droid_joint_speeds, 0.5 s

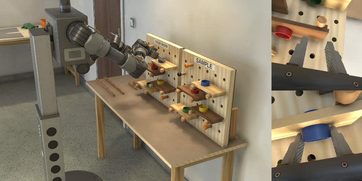R joints 53 5 -68 86 -1 -77 67, 688 19 362, 83 4 -55, -5 100 0, 49. L joints 16 8 -12 122 -36 -92 52, 562 201 327, 71 4 -70, -6 100 0, 34. Torso joints 923. Base. Camera -371 -2042 1076, 36 85 -38, 92 -39 -1

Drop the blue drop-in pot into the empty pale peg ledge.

[0.00, 0.01, 0.00, 0.03, 0.00, -0.02, 0.00, 0.40, 0.00, 0.00, 0.00, 0.00, 0.00, 0.00, 0.00, 0.69, 0.000, 0.000, 0.000, 0.000]
